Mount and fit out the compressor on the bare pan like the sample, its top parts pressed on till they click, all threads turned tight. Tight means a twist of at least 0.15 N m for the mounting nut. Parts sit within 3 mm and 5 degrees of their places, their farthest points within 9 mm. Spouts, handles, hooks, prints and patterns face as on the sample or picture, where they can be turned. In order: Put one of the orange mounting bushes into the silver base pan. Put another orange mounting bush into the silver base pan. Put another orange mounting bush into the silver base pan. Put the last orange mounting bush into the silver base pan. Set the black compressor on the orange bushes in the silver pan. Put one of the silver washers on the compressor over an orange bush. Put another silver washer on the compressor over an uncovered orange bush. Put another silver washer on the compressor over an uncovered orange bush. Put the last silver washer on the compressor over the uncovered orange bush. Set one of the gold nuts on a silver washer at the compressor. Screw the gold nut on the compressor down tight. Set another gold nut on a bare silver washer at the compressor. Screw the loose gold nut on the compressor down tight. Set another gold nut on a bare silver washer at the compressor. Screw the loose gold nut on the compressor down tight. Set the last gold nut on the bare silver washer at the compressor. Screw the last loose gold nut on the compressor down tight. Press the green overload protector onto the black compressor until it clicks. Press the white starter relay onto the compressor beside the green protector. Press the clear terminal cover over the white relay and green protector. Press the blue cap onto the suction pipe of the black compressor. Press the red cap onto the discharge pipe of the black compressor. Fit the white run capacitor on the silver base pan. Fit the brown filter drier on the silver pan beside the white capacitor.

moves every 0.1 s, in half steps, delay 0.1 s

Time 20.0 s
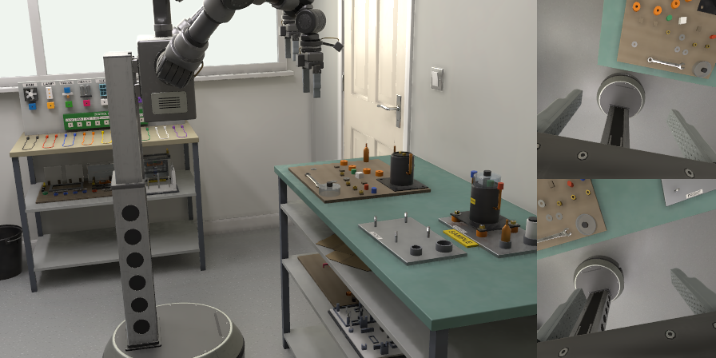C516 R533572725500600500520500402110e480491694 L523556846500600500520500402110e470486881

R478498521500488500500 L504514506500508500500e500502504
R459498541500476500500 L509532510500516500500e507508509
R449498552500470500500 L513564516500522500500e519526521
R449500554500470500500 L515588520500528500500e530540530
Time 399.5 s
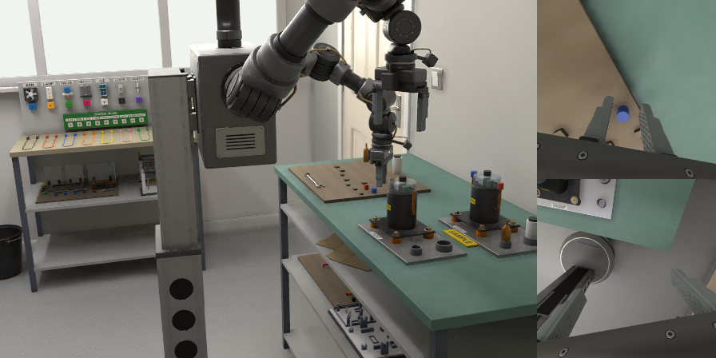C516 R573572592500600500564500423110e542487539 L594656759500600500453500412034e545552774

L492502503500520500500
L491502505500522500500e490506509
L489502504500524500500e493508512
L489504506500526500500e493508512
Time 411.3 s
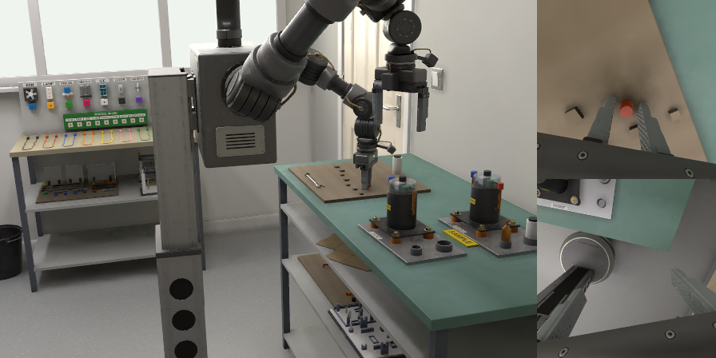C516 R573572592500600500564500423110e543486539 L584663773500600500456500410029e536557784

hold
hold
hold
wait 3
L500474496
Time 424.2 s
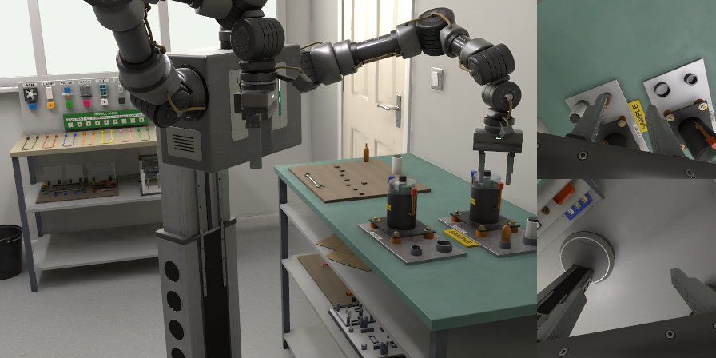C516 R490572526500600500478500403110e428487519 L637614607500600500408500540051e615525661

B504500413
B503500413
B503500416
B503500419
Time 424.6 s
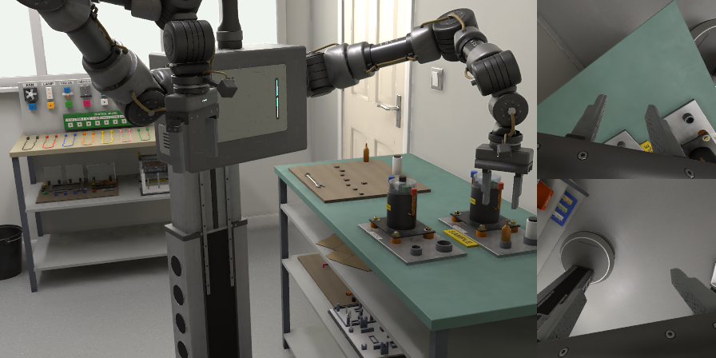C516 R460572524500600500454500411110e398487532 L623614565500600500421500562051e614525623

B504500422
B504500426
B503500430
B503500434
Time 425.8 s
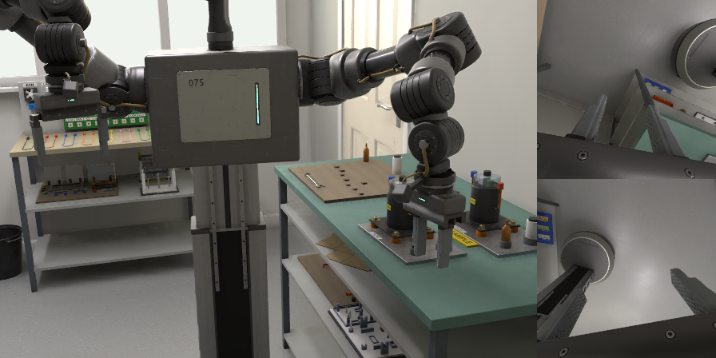C516 R405572540500600500418500443110e354486576 L568614501500600500459500591051e588525556

R502498501 B501500488
R503498499 L504500502
B497500501
B490500508
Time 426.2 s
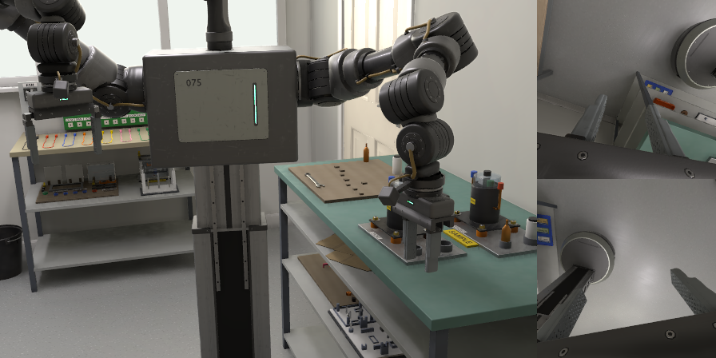C516 R403572541500600500417500445110e353486578 L566614499500600500461500592051e587524554

B481500516
R501498509 B473499524
R502496510 L501496509 B465499532
L503498508498498499500 B457498537
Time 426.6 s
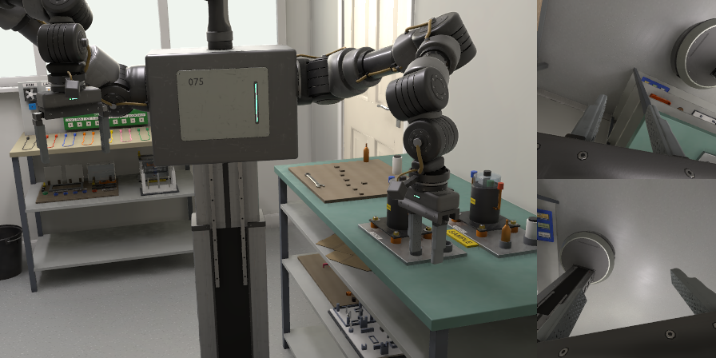C516 R407572546500600500420500441110e355486581 L572614512500600500457500590051e589524565

R503498503 B450498541
L501498503 B444497546
B439497549
L498496504 B434497552
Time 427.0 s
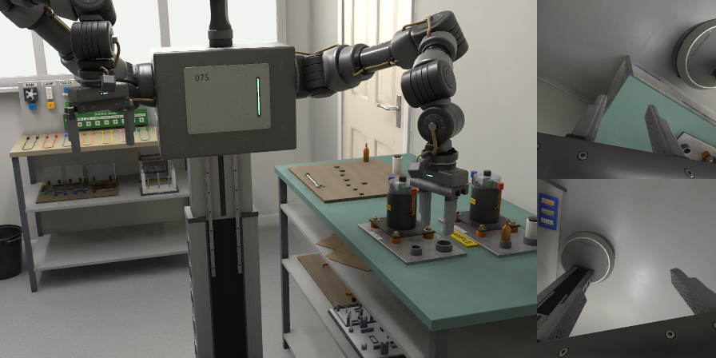C516 R419572563500600500429500430110e363486589 L587614553500600500443500582051e597525611

R498498504 B430496554
L498498504 B428496558
B427496559
B428496557
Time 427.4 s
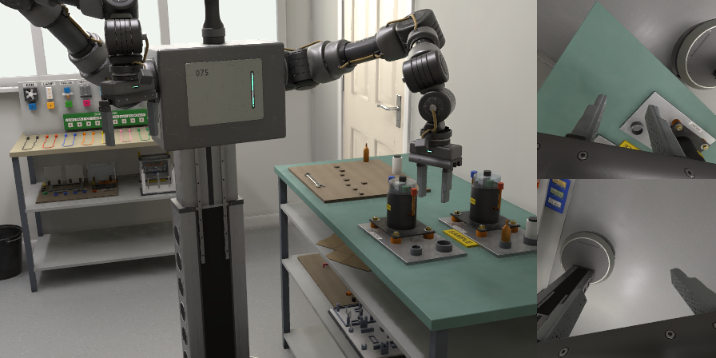C516 R428572585500600500442500419110e369486602 L596614603500600500431501572051e596525661

L499500497 B426496559
B428496558
B431496555
B436496552
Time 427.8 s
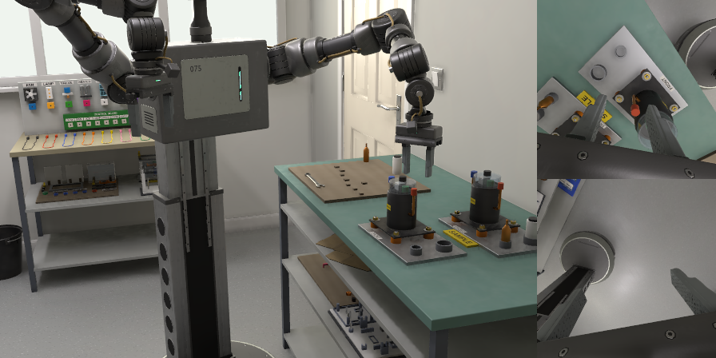C516 R435572608500600500456500410110e373486614 L596614655501600500419501559051e587525712

B440497547
B444497543
L498500495 B452498537
B460498532
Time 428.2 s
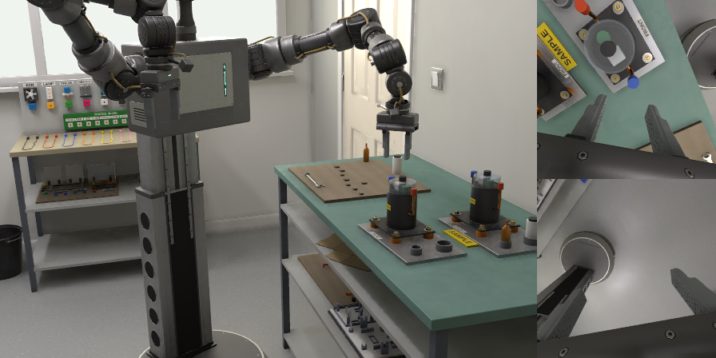C516 R436572627500600500469500405110e375486625 L590614695501600500412501548051e573525750

B467498526
B475499519
R502502494 B483499511
L501502494 B492499505
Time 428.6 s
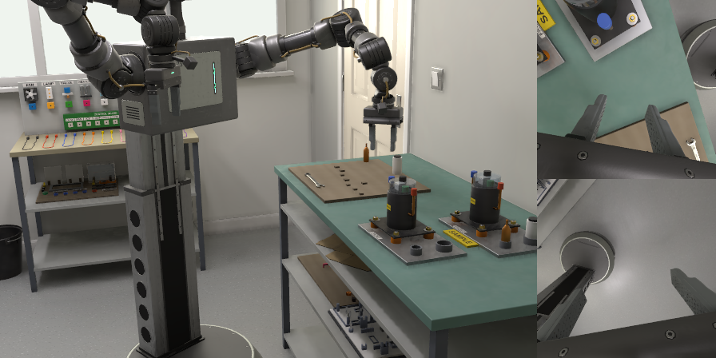C516 R436572636500600500474500403110e374486630 L586614712501600500410501543051e565525767

hold
hold
hold
R501500503
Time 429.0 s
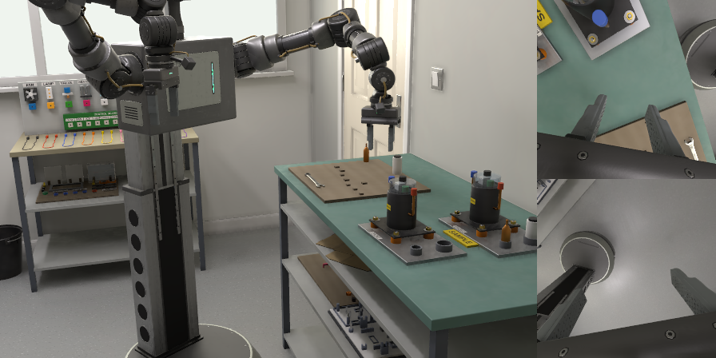C516 R435572636500600500475500403110e374486631 L585614712501600500409500542051e565525767

L498498504
hold
hold
hold
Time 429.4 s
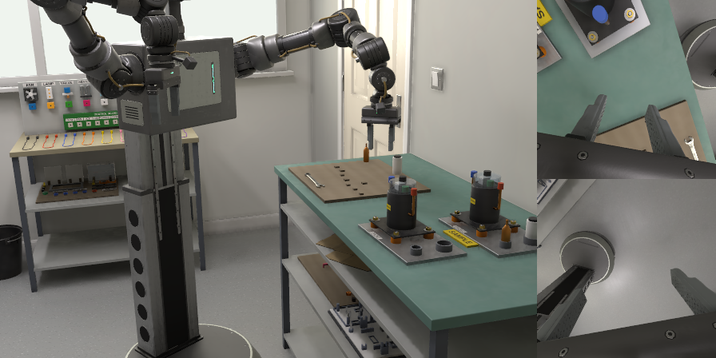C516 R436572636500600500475500403110e374486630 L585614713501600500409501542051e565525768

hold
hold
L509502525500494500500 B500500500
L517508551500488500500
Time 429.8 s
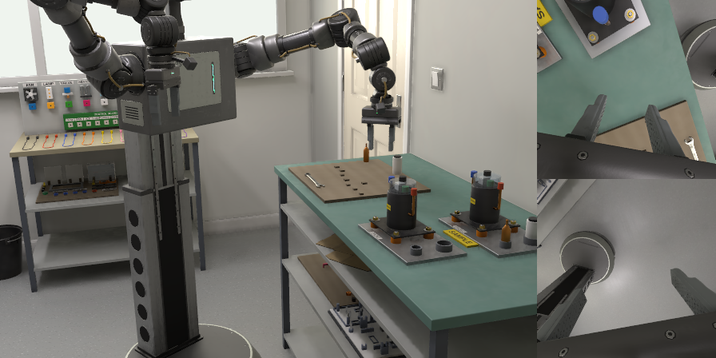C516 R436572636500600500475500403110e374486630 L586614714501600500409501541051e565525769

L528516577500482500500
L534524593499478502500
L538528605499476502500
L539528608500476500500e511516587
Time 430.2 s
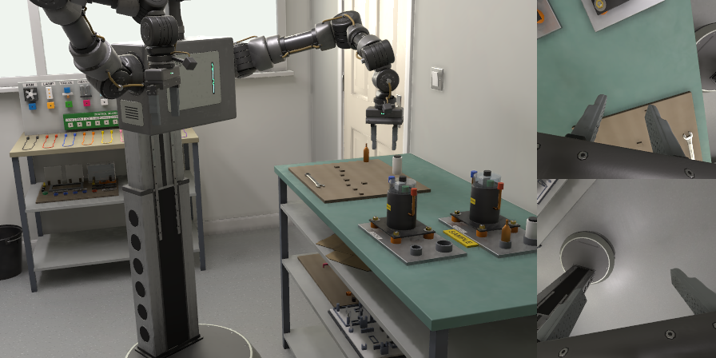C516 R436572636500600500475500403110e374486630 L592619732500600500404500528051e569528785

L539528608500474500500
L538526605500474500500
L537528607502474501500
L539528606503476499500
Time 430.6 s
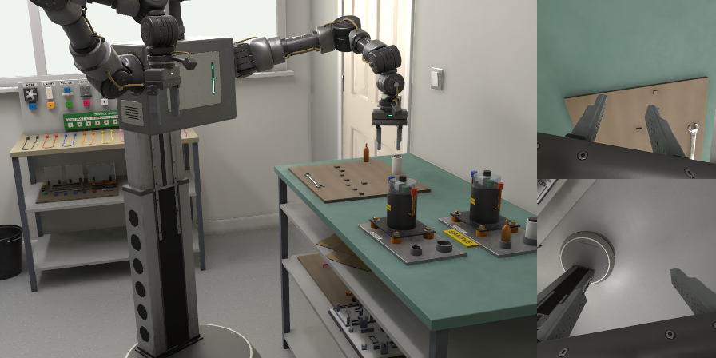C516 R436572636500600500475500403110e374486630 L600624753500600500400500510051e570532801

L539528606501476498500
L539528606500476500500
L539526606500474500500
L539526606500474500500
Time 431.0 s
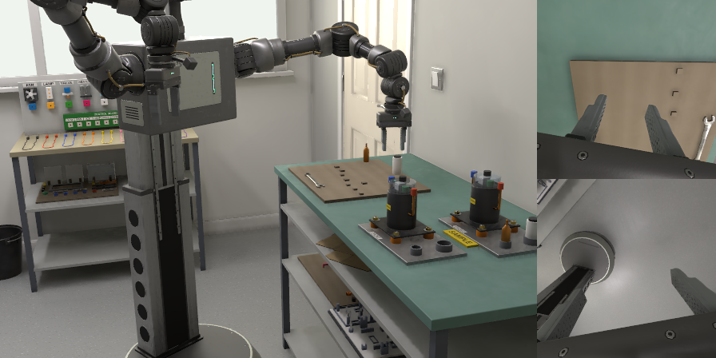C516 R436572636500600500475500403110e374486630 L608630775500600500400500493051e568538815

L538528605500474500500e490532550
L538528605500476500500e490536544
L539528608501474498500
L539528606501474498500
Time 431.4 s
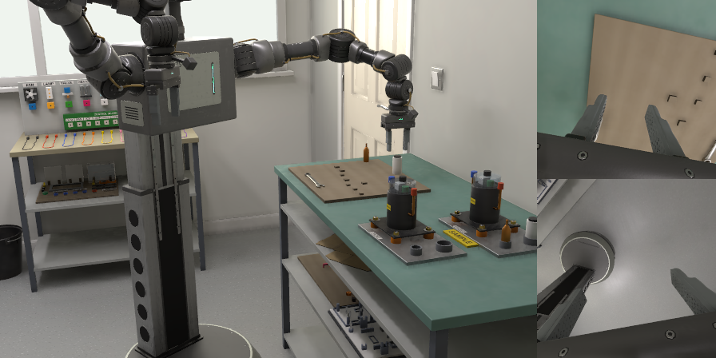C516 R436572636500600500475500403110e374486630 L616635796500600500403500475051e566544824

L538526599501476498500
L533524590500480500500
L523528564500486500500
L514530534501492498500
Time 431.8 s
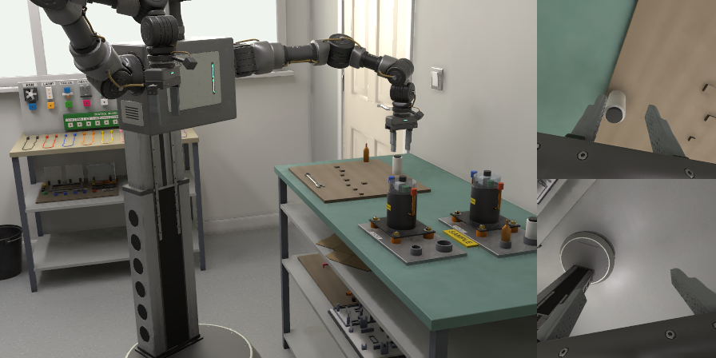C516 R436572636500600500475500403110e374486630 L622641814500600499408499461051e566549825

L505520513
hold
hold
hold
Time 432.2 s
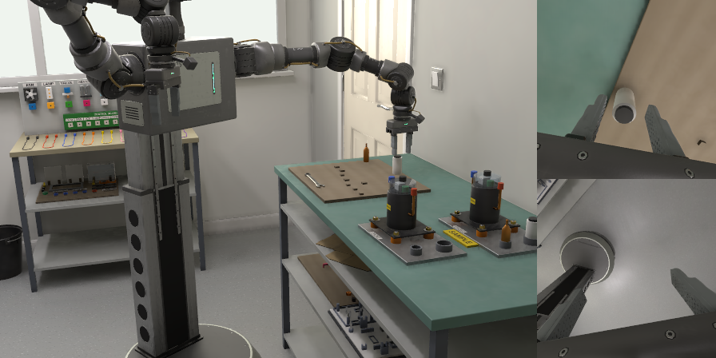C516 R436572636500600500475500403110e374486630 L623644816500600500408500460051e566550825

hold
L496518509e500518504
Re500500500 L490538518e497530507
L487550525501498503500
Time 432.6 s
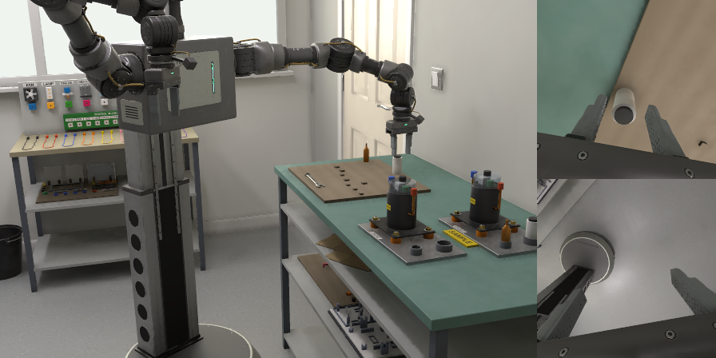C516 R436572636500600500475500403110e375486630 L622647818500600500408500460051e566553826

L488548523
L492536514
L495528507
L498514499
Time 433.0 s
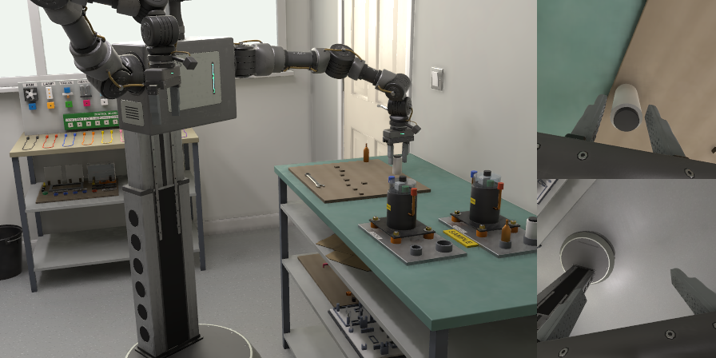C516 R436572636500600500475500403110e374486630 L620655821499600500408499460051e565558826

hold
L500500500
L499500502500500500478
hold
hold
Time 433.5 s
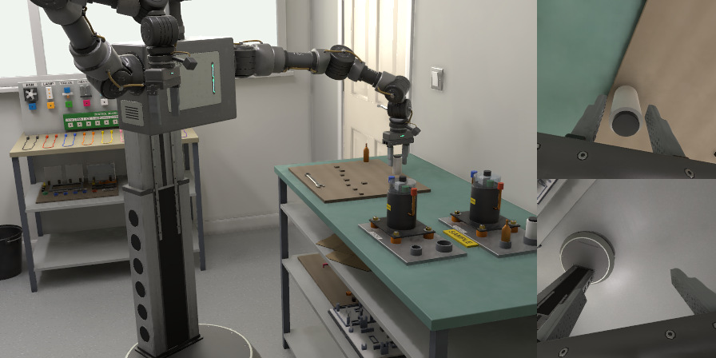C516 R436572636500600500475500403110e374486630 L620656821499600500408500460047e565558826

hold
hold
hold
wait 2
L500478500
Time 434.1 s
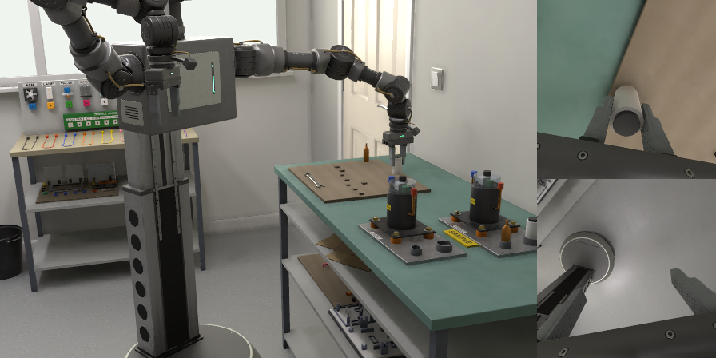C516 R436572636500600500475500403110e374486630 L620656821499600500408500460034e565558826

L500454496500502500500
L494436473500506500500
L487430449500510500500
L484424430500514500500
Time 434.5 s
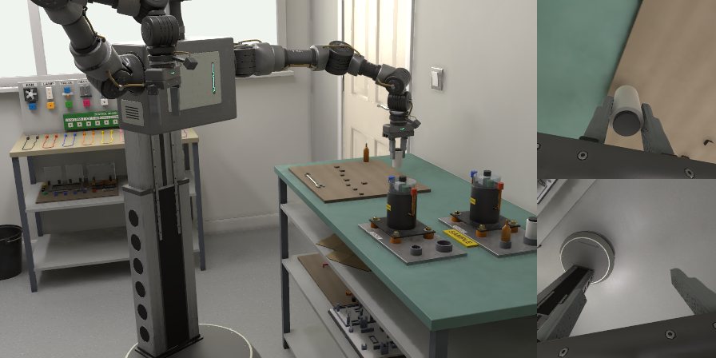C516 R436572636500600500475500403110e374486630 L619645816500600500407500463034e564552829

L483424428500514500500
L484426426500516500500
L484428426500516500500
L484426426500516500500e506452476
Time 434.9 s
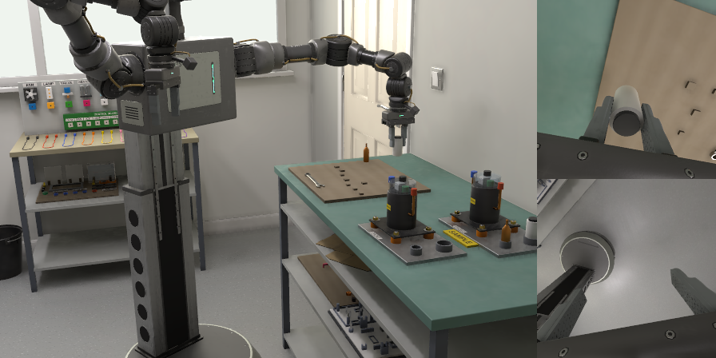C516 R436572636500600500475500403110e374486630 L616630801500600500404500473034e565546828

L483426428499514502500e507444468
L483428428499514502500e506446466
L482432429500514500500e504450465
L485444439500512500500e504454465
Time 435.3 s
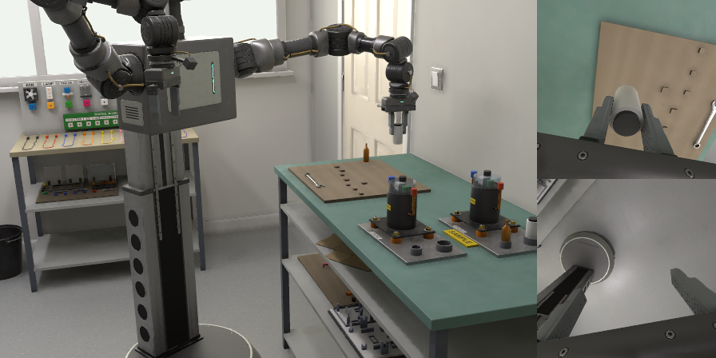C516 R436572636500600500475500403110e374486630 L613616786500600500401500483034e566535822

L489458454500510500500
L494478473
L498492490
hold
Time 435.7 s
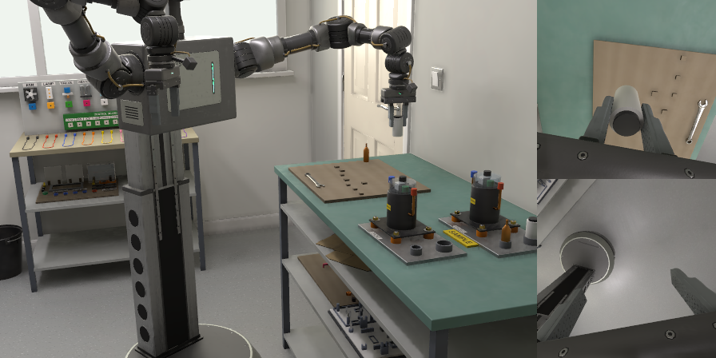C516 R436572636500600500475500403110e374486630 L611610780500600500401500488034e566531818

hold
hold
B503500496
B510500485
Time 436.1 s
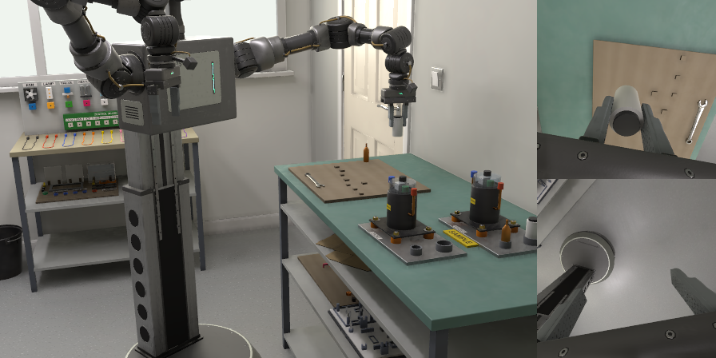C516 R436572636500600500475500403110e374486630 L612610780500600500401500488034e566531818

B520499468
R501504492 L504500491 B531499453
L504502485 B540498442
L502502486 B545498435
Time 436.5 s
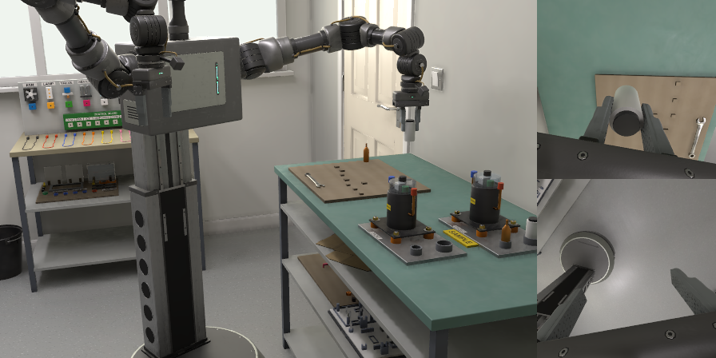C516 R428572627500600499463500407110e366486628 L621610747500600499400500500034e581531790

R499502493 L499500491502502501500 B547497429
R495498502 B546497430
B543497434
B537498445
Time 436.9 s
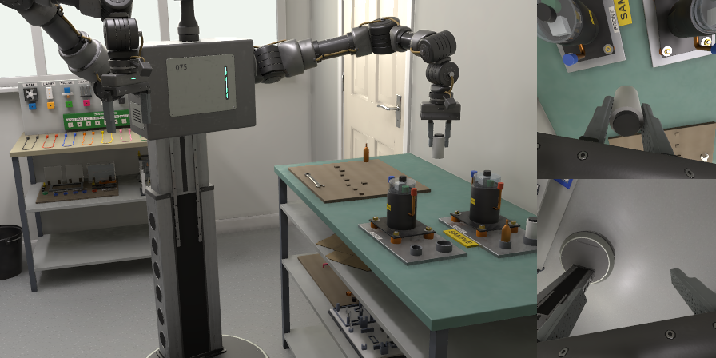C516 R413572612500600500445500417110e353486627 L627610690500600501402500522034e596531741

L498498504 B528499458
B518499473
R503498508 L502498510 B507500488
R502496510 L500496515498498499500
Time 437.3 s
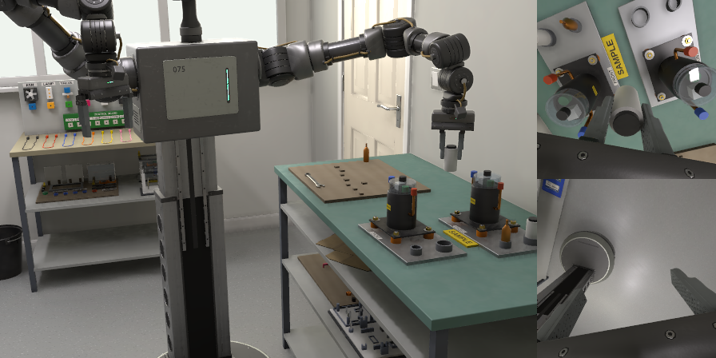C516 R406573606500600500438500422110e348486627 L626610665500600501405500530034e599531719

hold
hold
L500500496
hold
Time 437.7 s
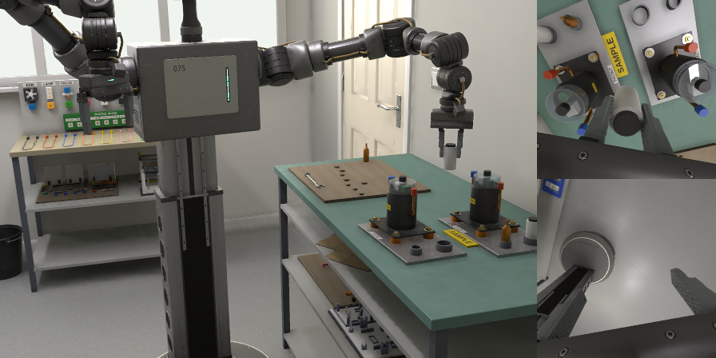C516 R406572608500600500438500422110e348486627 L626610668500600500404500529034e600531721

hold
hold
hold
hold
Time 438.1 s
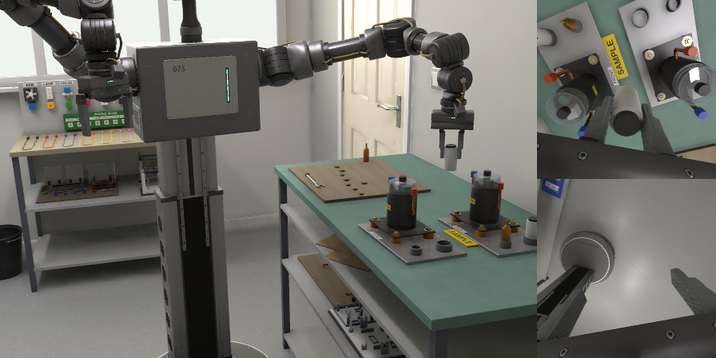C516 R406572607500600500438500422110e348486627 L626610667500600500404500529034e600531720

hold
L492514477500502500500
L485530459500504500500
L478550439500506500500
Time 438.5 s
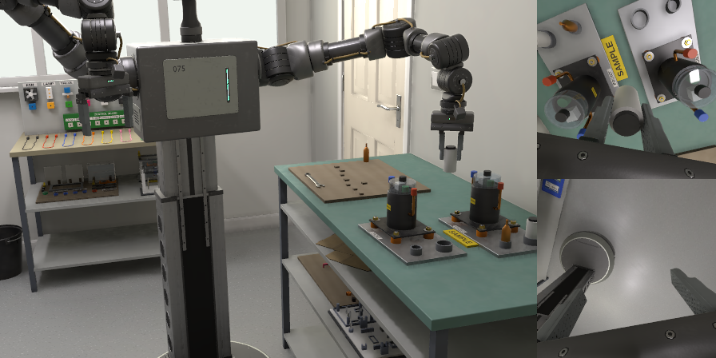C516 R406572607500600500438500422110e348486627 L624613663500600500405500530034e599532717

L474564424500506500500
L471574416500506500500
L469576415500506500500
L469576415498508499500
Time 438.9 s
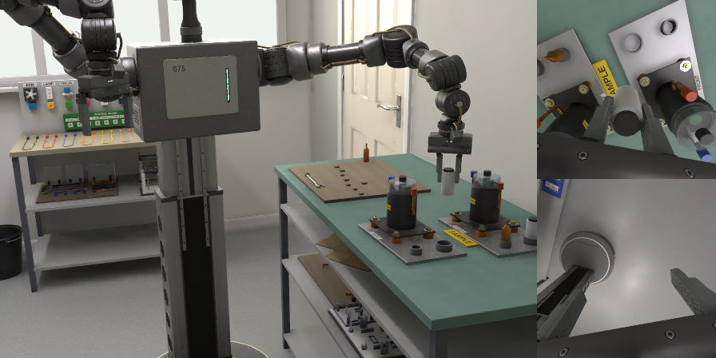C516 R406572607500600500438500422110e348486627 L620625650500600501406500534034e597536705

L471574416498508499500
L473570421498506499500
L474566428500506500500
L481558448
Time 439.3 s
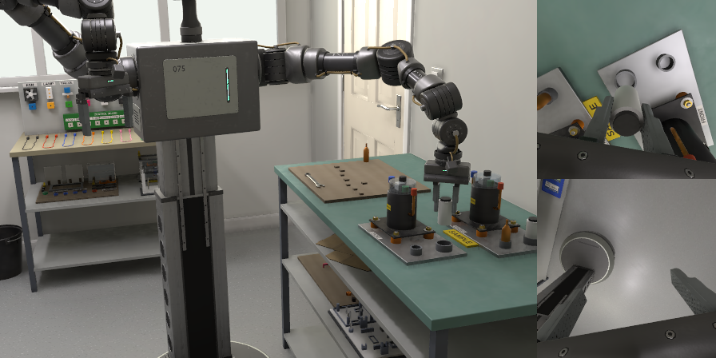C516 R406572607500600500438500422110e348486627 L613642632500600501408500539034e588549682

L488546471
L498526490498502499500
hold
hold
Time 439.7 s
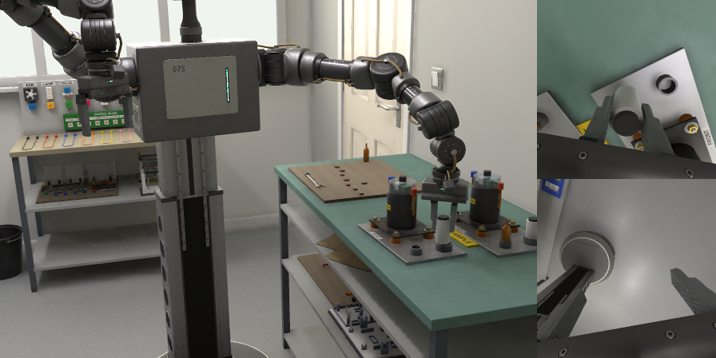C516 R406572607500600500438500422110e348486627 L612648627500600500409500541034e585554678

hold
hold
hold
hold
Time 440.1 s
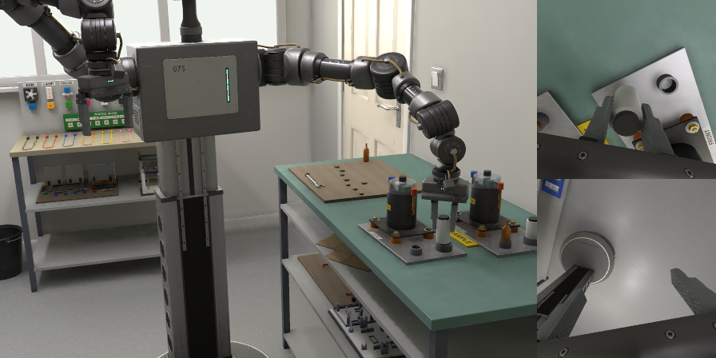C516 R406572607500600500438500422110e348486627 L612648628500600500409500541034e585554678

L502500505
L502500510
L504502511
L504502511
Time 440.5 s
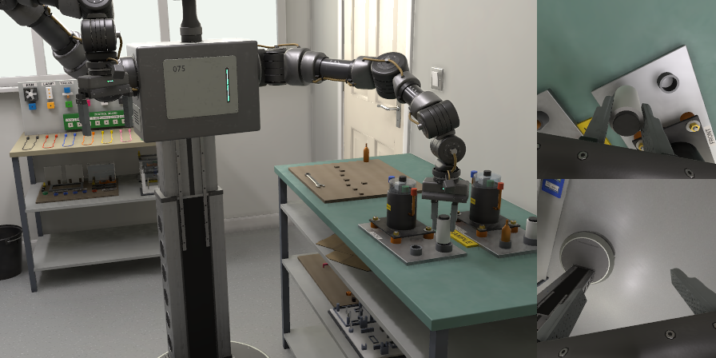C516 R406572607500600500438500422110e348486627 L613648629500600500409500540034e586553679

L504502511
L504502511
L504502511
L504502511
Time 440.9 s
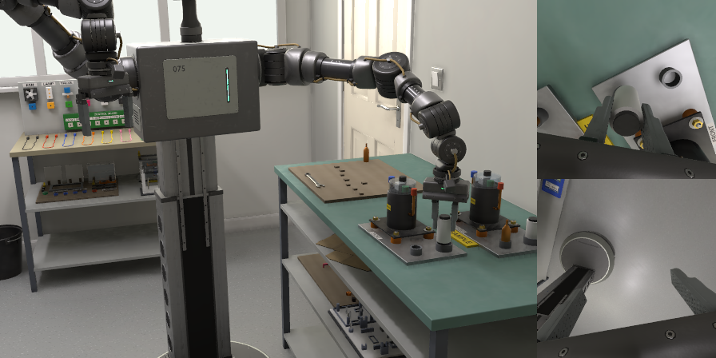C516 R406572607500600500438500422110e348486627 L613649631500600500409500540034e587554681

L504502511
L504502511
L504504511
L503504508500498500500e501496507
